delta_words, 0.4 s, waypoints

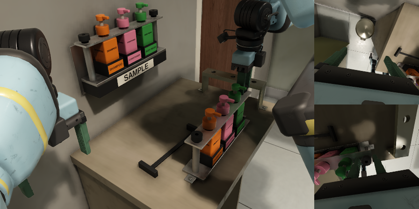R 233 383 677, 0 100 0, 58 0 82, 37. L -195 330 330, 0 100 0, 61 0 79, 110. Base. Camera 1309, -3 54 84, 100 6 0

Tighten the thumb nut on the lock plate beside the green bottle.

R right 0 ccw 47 L right 0 B500500500
